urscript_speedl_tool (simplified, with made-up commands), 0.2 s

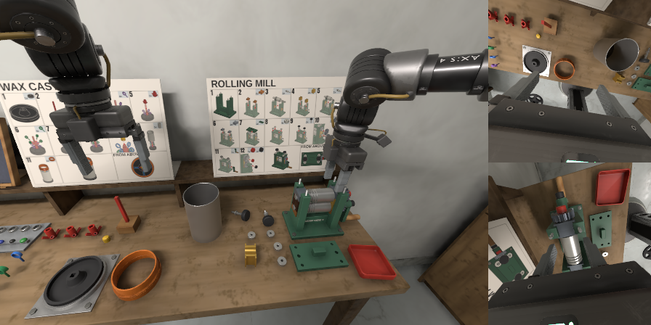R 256 317 418, 0 100 0, 9 0 -100, 52. L -268 206 322, 0 100 0, 100 0 10, 110. Base. Camera 498, 0 52 85, 100 0 0

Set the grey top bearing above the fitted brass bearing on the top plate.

right: speedl(in_tool([0.001, -0.004, 0.003, 0.00, 0.00, 0.00]), a=5)
right: rq_move(135)
left: speedl(in_tool([0.000, 0.000, 0.000, 0.00, 0.00, 0.00]), a=5)
left: rq_move(0)
set_base([0.000, 0.000, 0.00])
